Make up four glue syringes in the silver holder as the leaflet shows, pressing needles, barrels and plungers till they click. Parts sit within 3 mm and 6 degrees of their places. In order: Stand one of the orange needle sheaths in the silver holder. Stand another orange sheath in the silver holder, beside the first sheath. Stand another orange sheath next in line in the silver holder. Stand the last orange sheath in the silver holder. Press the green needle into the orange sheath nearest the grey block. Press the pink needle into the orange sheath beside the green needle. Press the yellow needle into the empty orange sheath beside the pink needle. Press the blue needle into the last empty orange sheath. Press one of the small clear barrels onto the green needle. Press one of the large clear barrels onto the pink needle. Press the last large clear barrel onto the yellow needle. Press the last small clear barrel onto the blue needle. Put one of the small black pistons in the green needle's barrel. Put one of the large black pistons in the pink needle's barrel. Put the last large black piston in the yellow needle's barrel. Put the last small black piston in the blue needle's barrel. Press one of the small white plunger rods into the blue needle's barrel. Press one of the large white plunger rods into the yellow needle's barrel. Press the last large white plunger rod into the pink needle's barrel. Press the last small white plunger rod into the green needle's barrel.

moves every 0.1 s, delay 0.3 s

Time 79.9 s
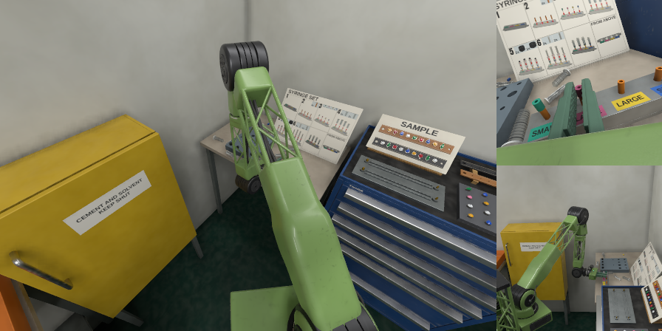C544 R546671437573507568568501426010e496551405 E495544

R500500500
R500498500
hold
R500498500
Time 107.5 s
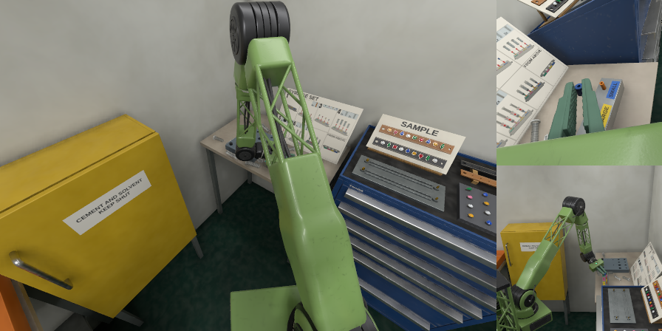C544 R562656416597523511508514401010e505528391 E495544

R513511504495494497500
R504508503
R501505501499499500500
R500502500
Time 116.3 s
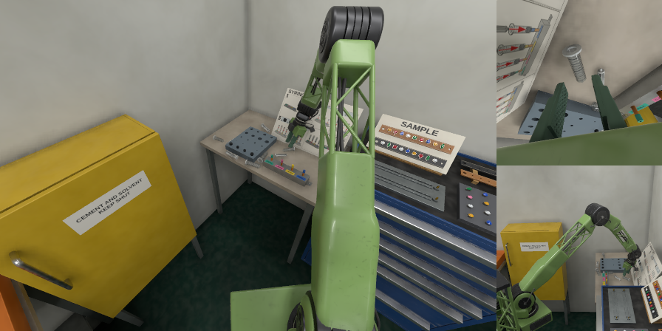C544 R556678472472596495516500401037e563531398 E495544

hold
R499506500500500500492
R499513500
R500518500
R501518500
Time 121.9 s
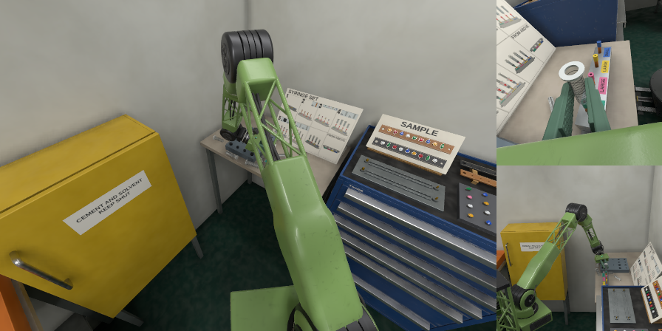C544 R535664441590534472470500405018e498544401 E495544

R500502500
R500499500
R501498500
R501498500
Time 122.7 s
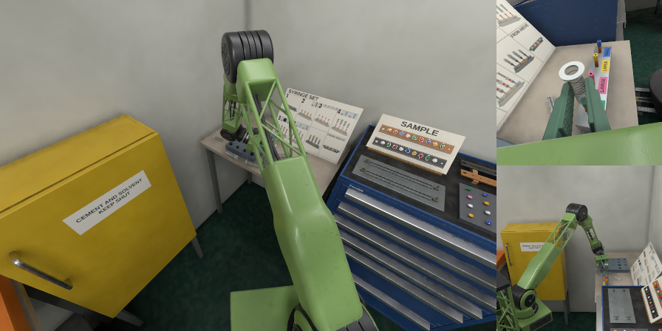C544 R535663441590534472470500405018e498543401 E495544

hold
R500501500500500500510
R500500500500500500509
hold
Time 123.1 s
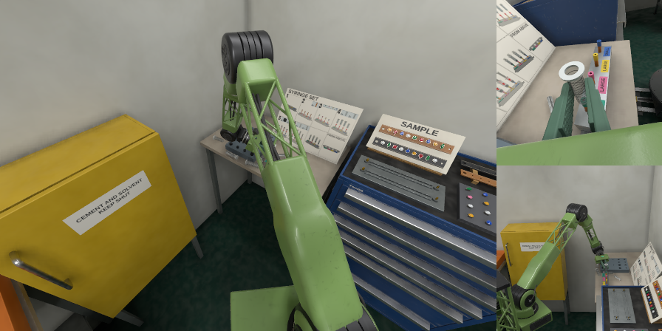C544 R535664441590534472470500405018e498544401 E495544

hold
hold
hold
R493500502
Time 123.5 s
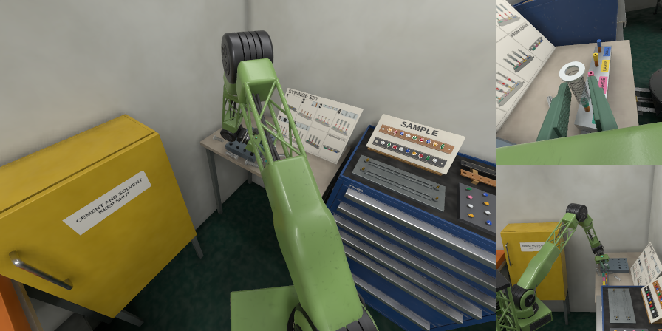C544 R535664441590534472470500405027e498544401 E495544

R486498504501501500500
R481495505503504498500
R481492505506509497500
R487488503510516494500
R495484499513522492540
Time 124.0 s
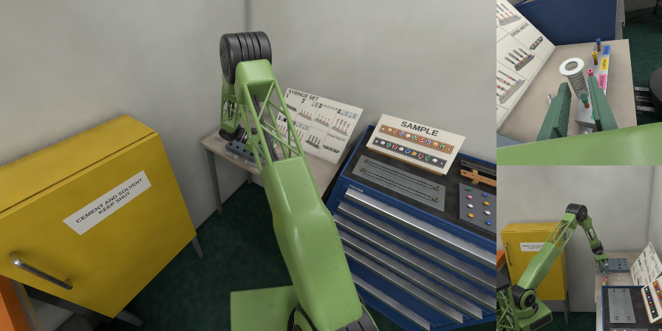C544 R531663442589534471469501405027e495545401 E495544

R499483498515526491540
R499484498516527490540
R499484499516527490540
R498484499516526491540
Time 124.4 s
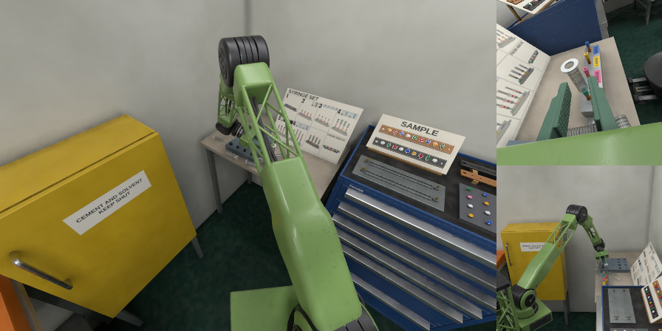C544 R526656443581532451443522421035e498547404 E495544

R498484500516526491540
R498484501516527490527
R498485503516527490500
R497486505516526491500
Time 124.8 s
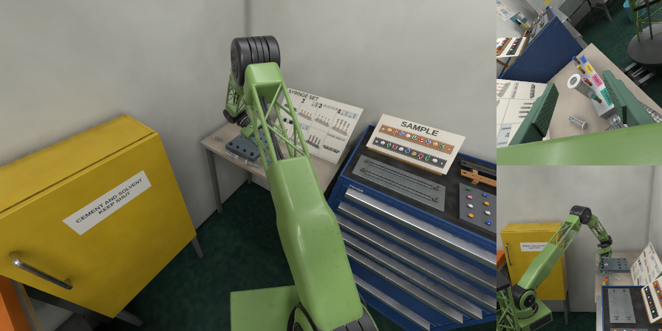C544 R526650443565536433425544451084e507546406 E495544

R495492509516526491500
R495499513516527491500
R495506515516527491500
R495509514516526491500
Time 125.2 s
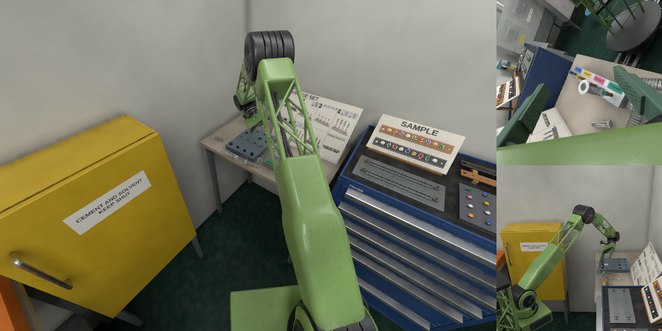C544 R524644444542546422422562494104e517543406 E495544

R495513512516526491500
R496515511516526491500
R497516509517526491500
R497517507517526491500
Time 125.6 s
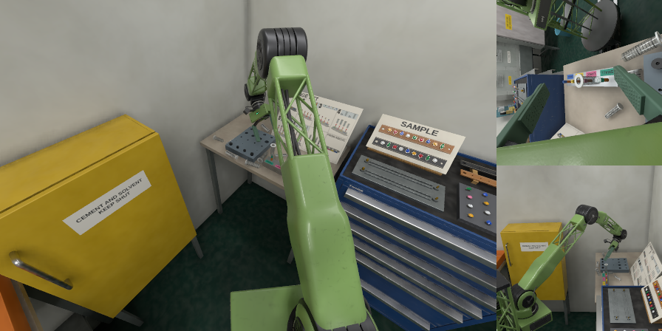C544 R522648451516562423441569543104e525542406 E495544

R498518505517526491500
R498518506517526491500
R499518505517526491500
R499518504517526491500
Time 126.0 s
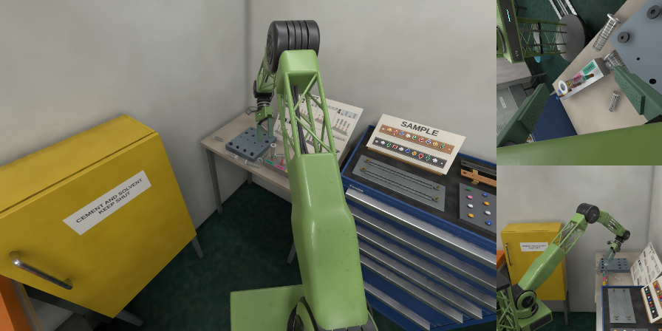C544 R520655454499578437474560576104e530535402 E495544

R499517504517526491500
R499517504517526491500
R500517503517526491500
R500517503516525491500
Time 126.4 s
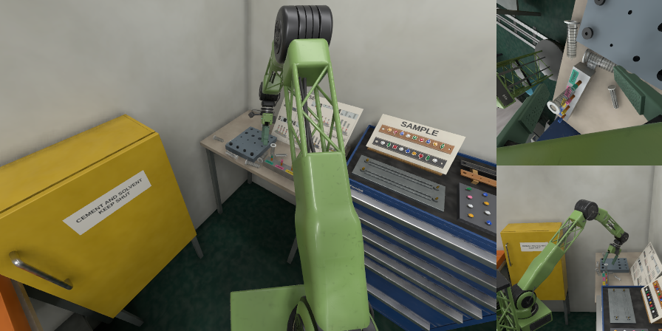C544 R520663456491591460515541590104e533527396 E495544

R501516503515524491500
R501516503514521492500
R500514502510514495500
R500510501505508497500
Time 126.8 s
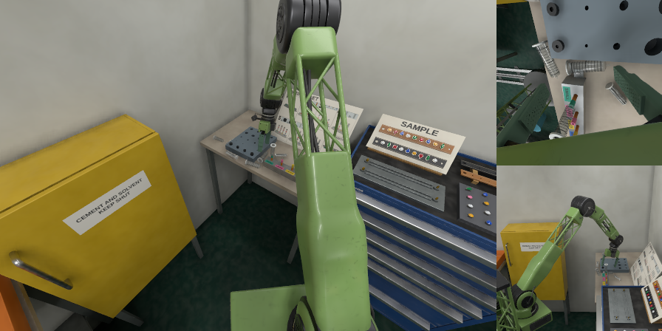C544 R520669457493598483548518586104e532521390 E495544

R500508500
R500506500
hold
hold
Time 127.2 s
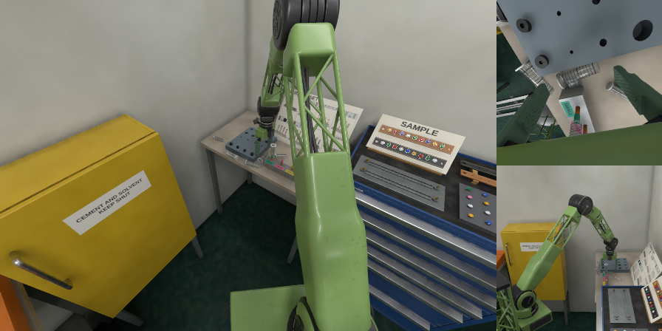C544 R520675458498600496565505576104e530521390 E495544

R500500499501500500500
hold
hold
R500506500500500500493
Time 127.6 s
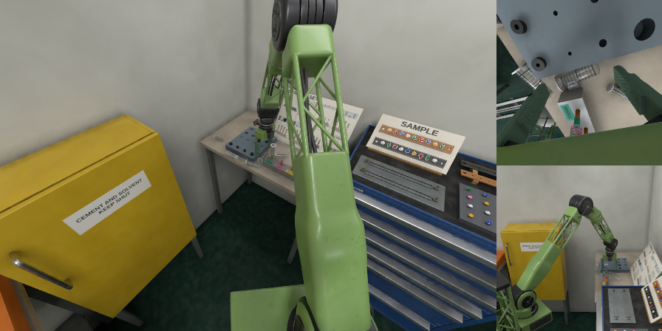C544 R520676458498600496564505576104e530521390 E495544

R500512500
R499517500
R499518499
R499516499
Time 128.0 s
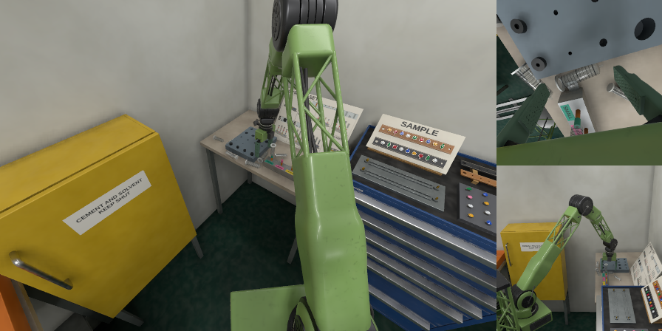C544 R520677458498600497565504576097e530522391 E495544

R500512500
R500508500
R500505500
R500502500
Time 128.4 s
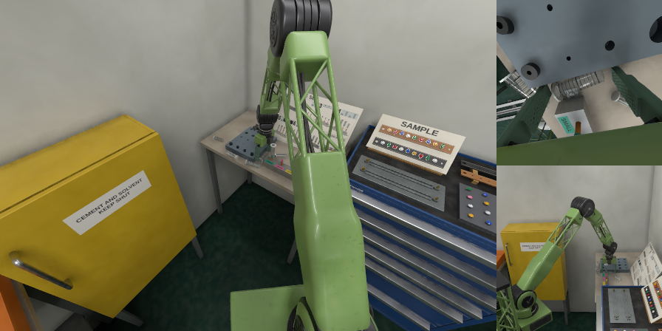C544 R520685458498600497565504576097e529526395 E495544

hold
R500500500500499500489
hold
hold
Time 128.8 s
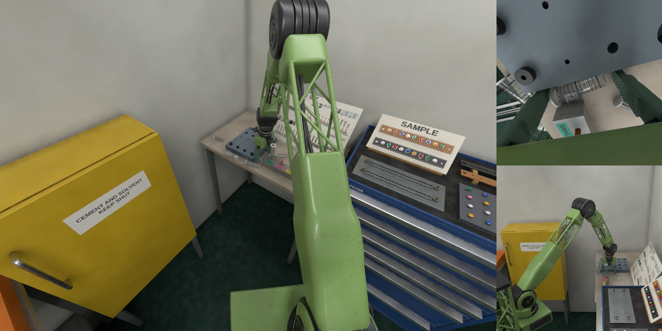C544 R520686458498600497565504576097e529527396 E495544

hold
hold
hold
R500498500
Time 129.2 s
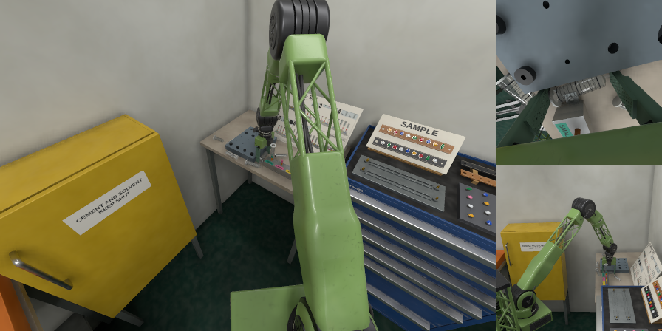C544 R520686457498600497564504577088e529527396 E495544

R501494500
R503487503
R507480508
R515471516
R522464521
R529462524
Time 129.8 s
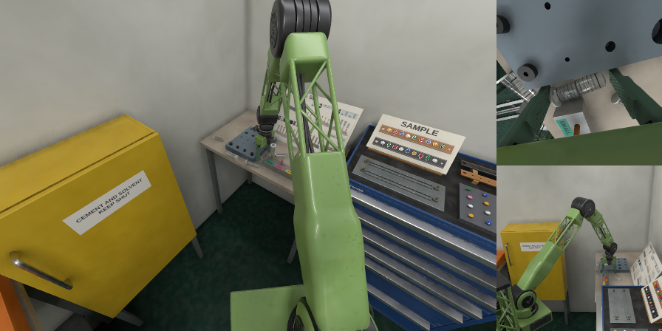C544 R521682458498600497564504577088e530524393 E495544

R534466522
R542474519
R547481515
R552489510
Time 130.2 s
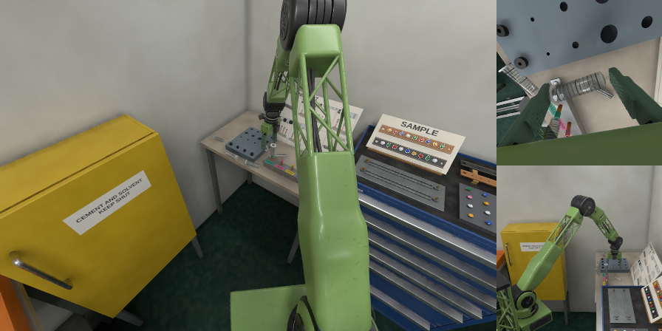C544 R531668467498600497564504577088e538520390 E495544

R553496506
R552505500
R546515495
R529528486
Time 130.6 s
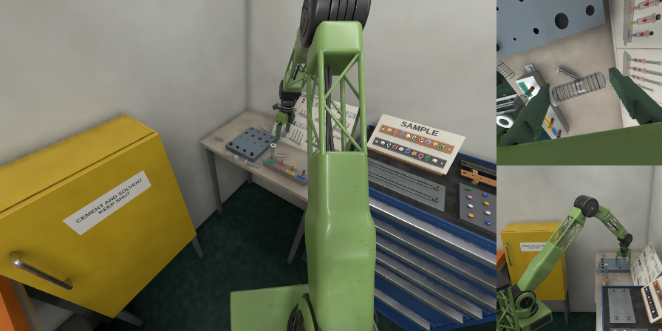C544 R552660473497600497564504577088e551519390 E495544

R510539478
R496542476
R491537479
R492528486
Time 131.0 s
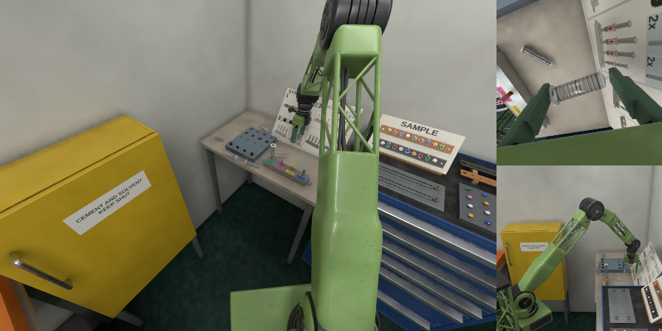C544 R568669469497600497564504577088e560523392 E495544

R495520492
R498513497
R499507499
hold
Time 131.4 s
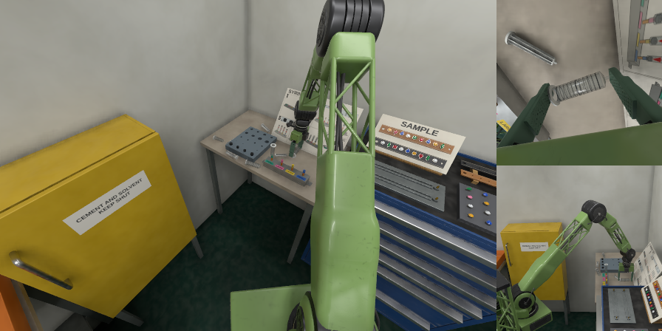C544 R565684461498600497564504577088e559527396 E495544

R500500500
hold
hold
R500500500500500500509
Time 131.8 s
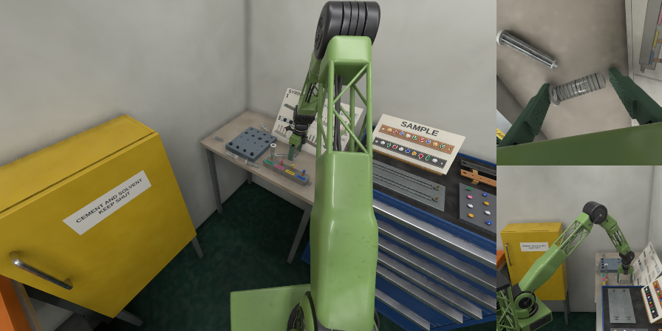C544 R565686461498600497564504577088e559528397 E495544

hold
hold
hold
hold
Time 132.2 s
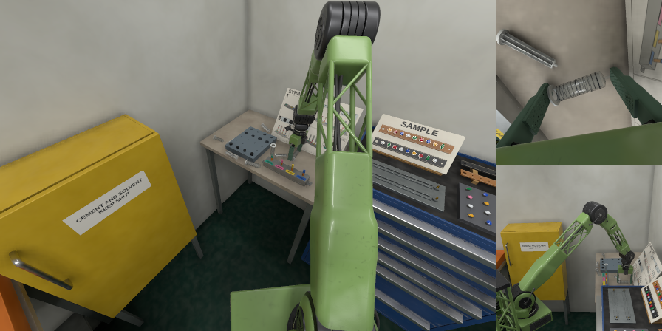C544 R564686461498600497564504577097e559528397 E495544

hold
R500494500
R500488500500500499500
R500484500500495498500
R500485500500489498500
R501489500500480496500
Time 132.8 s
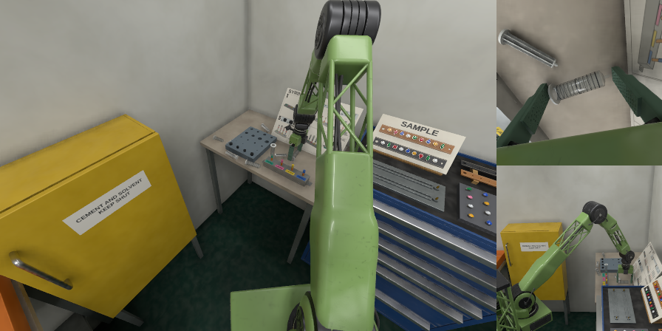C544 R565683461499600497563503577097e558527395 E495544

R501494500500473494500
R501497501499469494500
R501497501499468494500
R501497501500468493500
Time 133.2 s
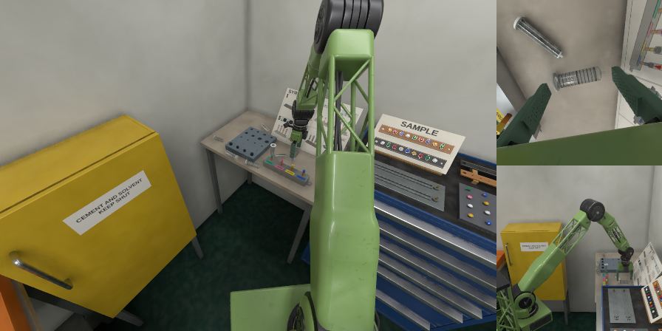C544 R565679461506600497535500594097e556523393 E495544

R500497500500469493460
R501497500500469494460
R501497501500469494460
R501497501500468493460
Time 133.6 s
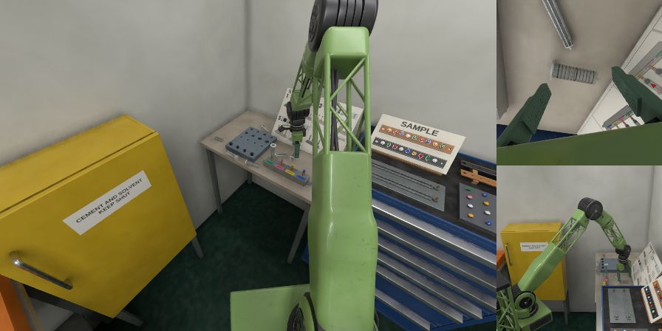C544 R565678461515599501494500600093e552522392 E495544

R500497500499468493500
R500496501500469493500
R500497501500469494500
R500498501500471494500
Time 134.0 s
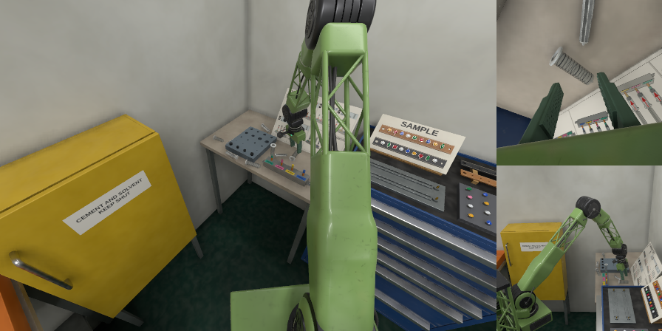C544 R565676461522597510444504583041e549520390 E495544

R500499501500475495500
R500503500500483496500
R501505500500490498500
R500507500
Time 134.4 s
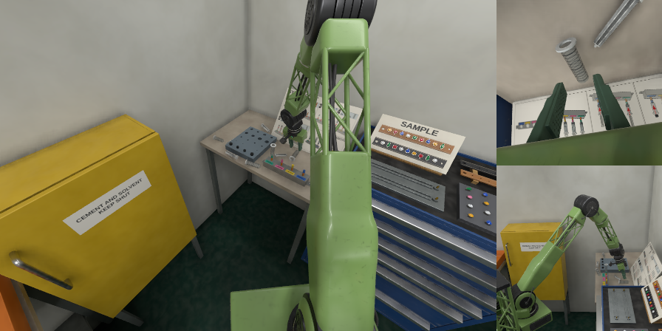C544 R565675462524595520417509555041e548517388 E495544

R500505500
hold
hold
hold
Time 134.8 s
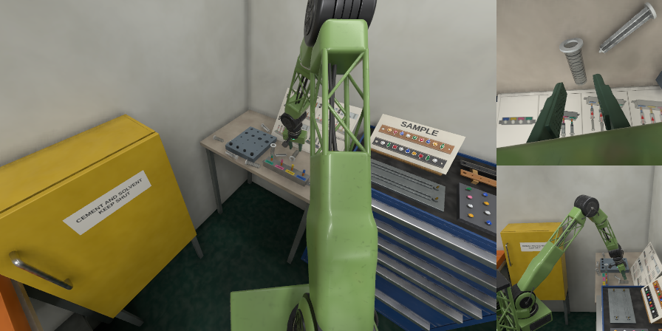C544 R565678462524595521414510550041e548518389 E495544

R501506499500502500492
R501512499499503500500
R501517499499503500500
R501518499500503500500
R502516498
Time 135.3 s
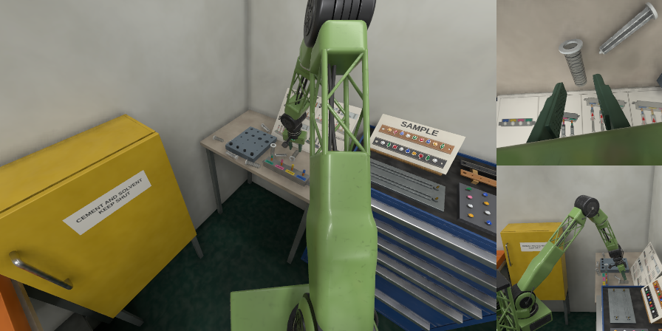C544 R566680462524595520415511552033e548520390 E495544

R501513499
R501507500
R500505500
hold
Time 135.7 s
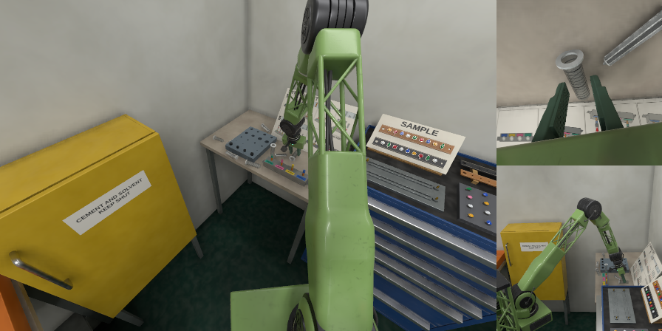C544 R566687461525595519416511554033e549525394 E495544

hold
hold
R500500500500500500466
hold
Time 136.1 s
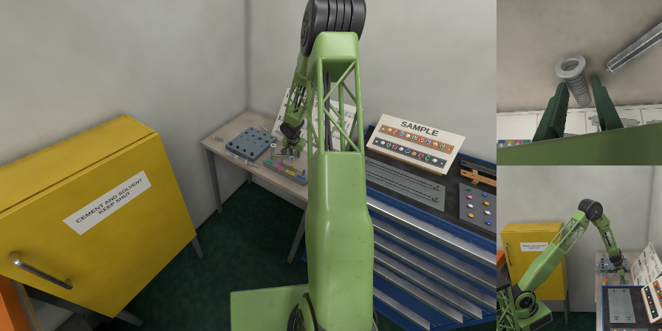C544 R566688461525595519416511554033e549526395 E495544

hold
hold
hold
hold
hold
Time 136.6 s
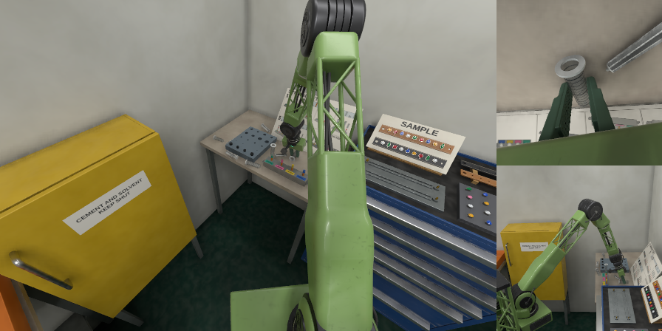C544 R566688461525595519416511554023e549526395 E495544

hold
R500495500
R500490500
R499486499498500501500
R498485497496499502500
R496487494493499503500
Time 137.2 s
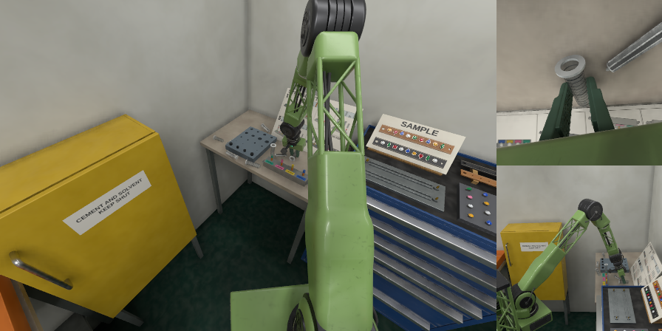C544 R566687461525595519416511554022e549524394 E495544

R494490491490498504500
R492492489486498506500
R490489486483497507500
R487487484480496509500
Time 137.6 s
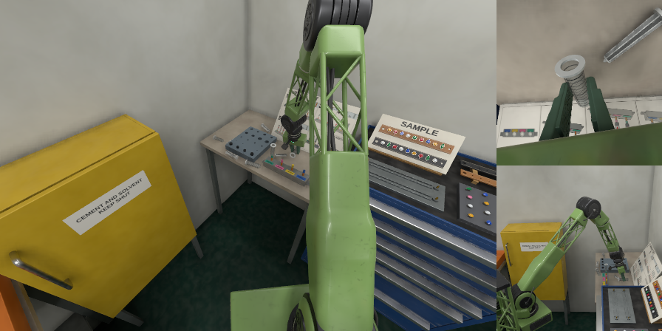C544 R565681459521597511415512551022e549521391 E495544

R484485480475495511500
R482482477471495512500
R481479476469494513500
R481478476469494513500
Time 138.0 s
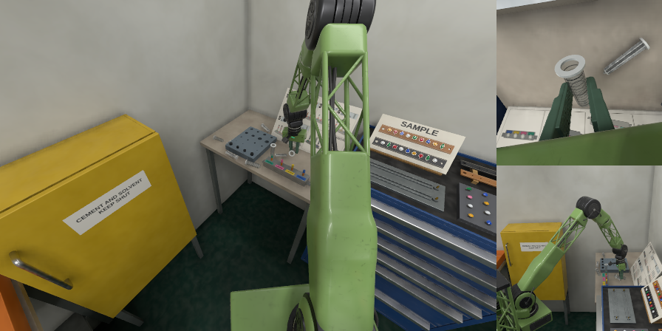C544 R560676453510599488411515544022e551522392 E495544

R482478476469495513500
R482479476469495513500
R483478476469494513500
R484478477469494512500
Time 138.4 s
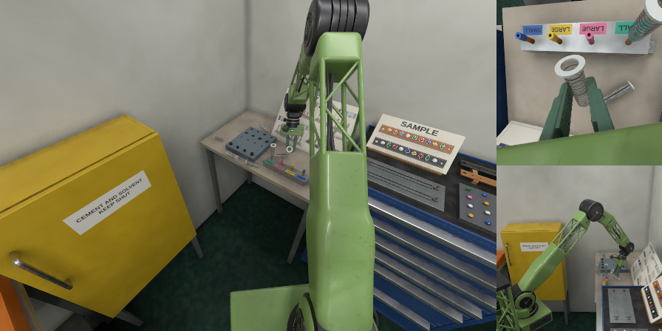C544 R552667443495585448405513530022e551530398 E495544

R485480479471494511500
R488484483475495509500
R492492488483497506500
R497500493490498503500
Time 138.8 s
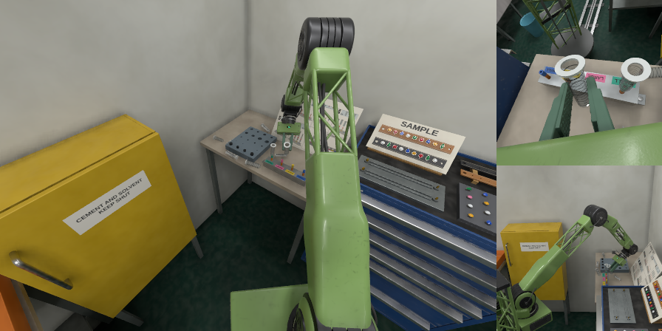C544 R545658433488555417402505518022e549541407 E495544

R500504497
R500504499
R500502500
hold
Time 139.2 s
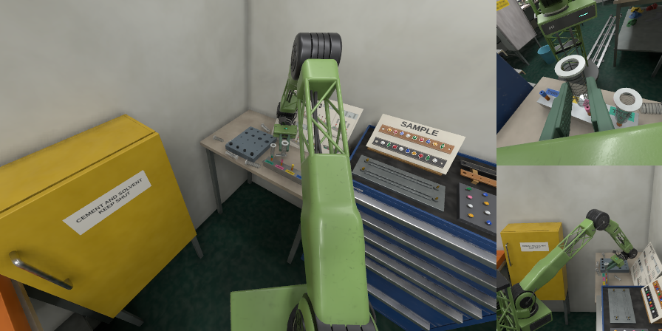C544 R542655429488535407401499513022e548547411 E495544

hold
hold
R500505500
R500509500
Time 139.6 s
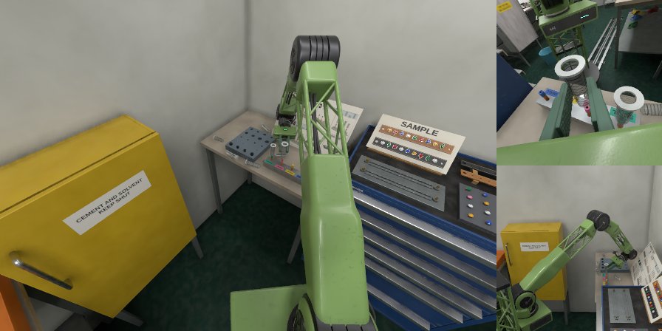C544 R542656429488534407401500513022e547548411 E495544

R500510500
R500509500
R500508500
R500508500
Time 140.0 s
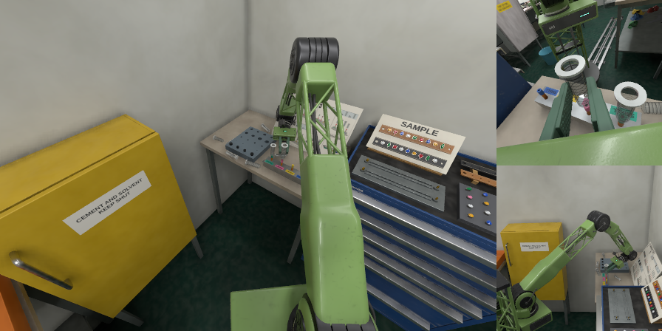C544 R542659429488534407401500513022e547550412 E495544

R500508500
R500508500
hold
hold
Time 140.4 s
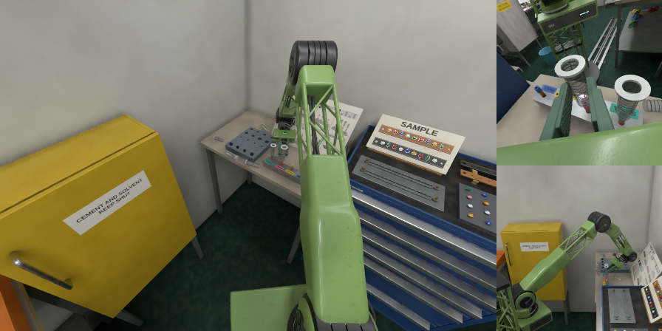C544 R542662429488534407401500513022e547552414 E495544

hold
R500502500
R500499500
R500498499
R500498499
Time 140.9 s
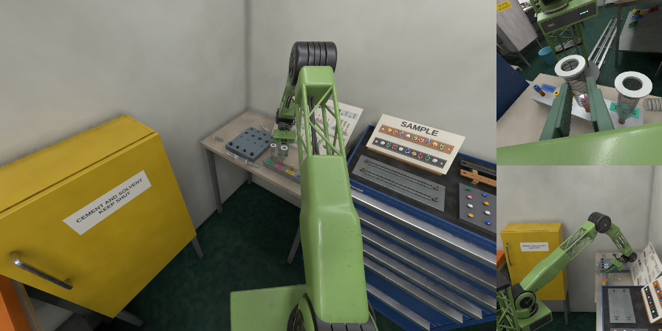C544 R542662429488534407401500513022e548552414 E495544

R500498500
hold
hold
hold
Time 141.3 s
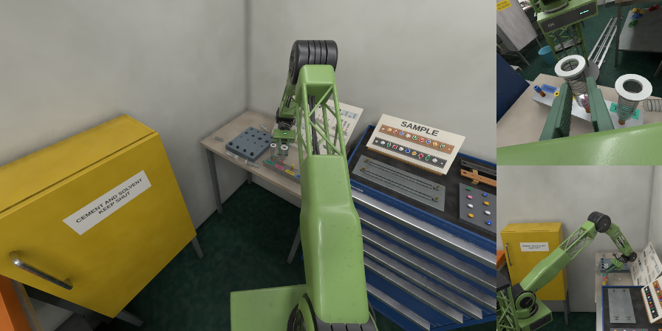C544 R542661429488534407401500513022e547551413 E495544

R500501500
R500502500
R500502500
R500501500500500500510
R500500500500500500509
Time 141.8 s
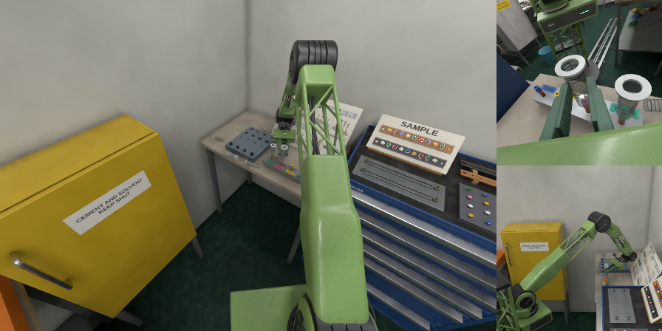C544 R542661429488534407401500513022e547551413 E495544

hold
hold
hold
hold
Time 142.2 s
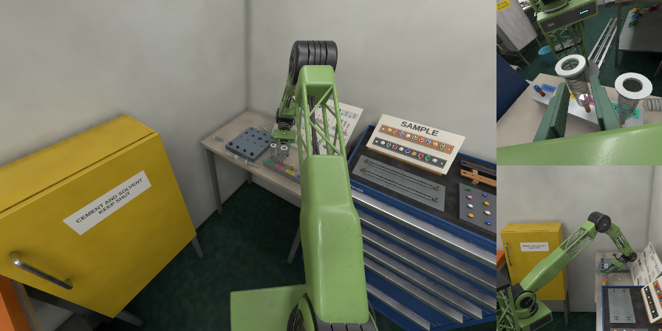C544 R542662429488534407401500513031e547551413 E495544

R501499507
R502497515500501499500
R504492522501504497500
R506484525503508494510
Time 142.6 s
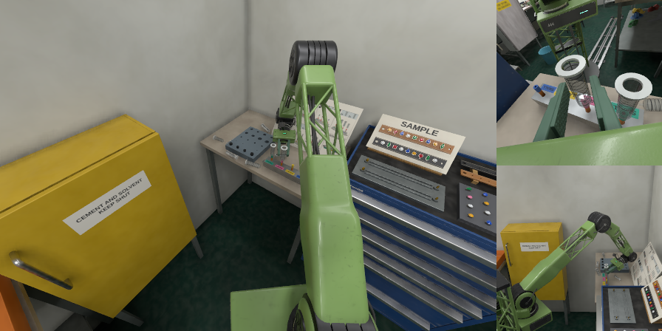C544 R542661431488535407401500513031e548552414 E495544

R508471524507514489500
R508462522509520485500
R507456520511523482500
R504457520511524482500
